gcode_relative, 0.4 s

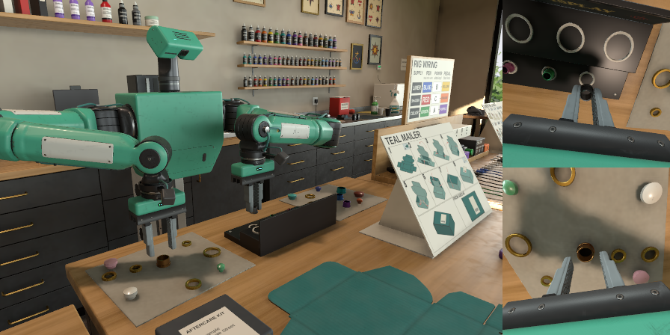R 521 -273 907, -1 0 -100, 2 -100 0, 41. L 522 -9 938, 0 0 -100, 2 -100 0, 18. Base. Camera 1181 -541 1250, -76 61 -24, 63 78 -2

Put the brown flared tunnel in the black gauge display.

T1 G91 G1 X0.5 Y1.2 Z-21.1
T2 G91 G1 X0.9 Y0.4 Z-28.7 A0.0 B0.0 C0.0 S10.0
